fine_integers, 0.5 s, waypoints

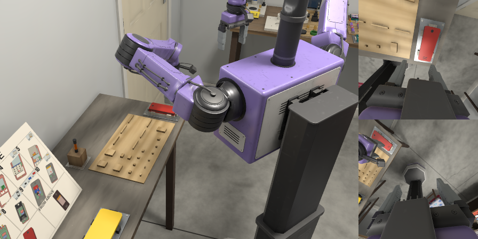R 400 -138 357, 0 0 -100, 0 -100 0, 94. L 523 55 118, 0 0 -100, 63 -78 0, 60. Base. Camera -523 771 962, 64 -47 -61, -57 -82 3
40039,-13843,35711,-31411,6,7,9400,52283,5545,11791,29591,10459,-3,5991,0,0,0

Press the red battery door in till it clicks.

done
